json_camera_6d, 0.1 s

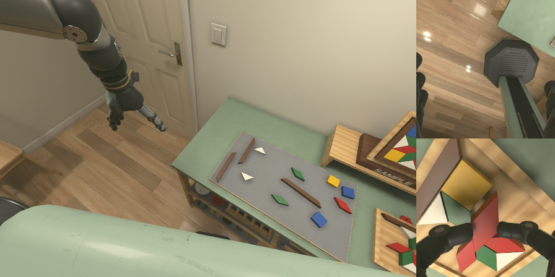R 751 386 564, 1 57 82, 22 80 -56, 22, tips 0 -22 129, 23 84 143, 0 19 131, -23 83 143. L -219 -45 534, 0 58 82, 99 14 -10, 126, tips 0 76 145, 23 -74 147, 0 -74 147, -23 -74 147. Base. Camera 731, 0 -58 -82
{"right": {"position": [0.751, 0.386, 0.564], "rotation": [0.976, -0.184, 0.120, 0.219, 0.798, -0.562], "gripper": 0.022, "thumb": [0.000, -0.022, 0.129], "index": [0.023, 0.084, 0.143], "middle": [0.000, 0.019, 0.131], "ring": [-0.023, 0.083, 0.143]}, "left": {"position": [-0.219, -0.045, 0.534], "rotation": [0.172, -0.803, 0.570, 0.985, 0.140, -0.100], "gripper": 0.126, "thumb": [0.000, 0.076, 0.145], "index": [0.023, -0.074, 0.147], "middle": [0.000, -0.074, 0.147], "ring": [-0.023, -0.074, 0.147]}, "base": [0.000, 0.000, 0.000]}

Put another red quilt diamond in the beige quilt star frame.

{"right": {"position": [0.751, 0.386, 0.565], "rotation": [0.976, -0.183, 0.122, 0.219, 0.793, -0.569], "gripper": 0.008, "thumb": [0.000, -0.019, 0.128], "index": [0.023, 0.084, 0.143], "middle": [0.000, 0.014, 0.129], "ring": [-0.023, 0.083, 0.143]}, "left": {"position": [-0.219, -0.045, 0.534], "rotation": [0.172, -0.804, 0.569, 0.985, 0.140, -0.101], "gripper": 0.126, "thumb": [0.000, 0.076, 0.145], "index": [0.023, -0.074, 0.147], "middle": [0.000, -0.074, 0.147], "ring": [-0.023, -0.074, 0.147]}, "base": [0.000, 0.000, 0.000]}
